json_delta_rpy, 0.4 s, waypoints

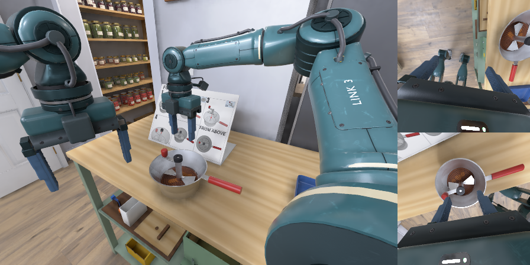R 489 -308 208, -1 -1 -100, -97 -24 1, 60. L 412 -60 251, 0 0 -100, 0 -100 0, 110. Base. Camera 100 -57 454, 69 -56 -47, -63 -78 0

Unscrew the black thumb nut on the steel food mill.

{"right": {"position": {"x": 18.5, "y": 23.2, "z": -32.2}, "rotation": {"roll": 0.0, "pitch": -0.3, "yaw": -37.7}}, "left": {"position": {"x": -0.1, "y": 0.0, "z": -0.1}, "rotation": {"roll": 0.0, "pitch": 0.1, "yaw": 0.0}}, "base": {"forward": 0.0, "left": 0.1, "turn_left": 0.0}}
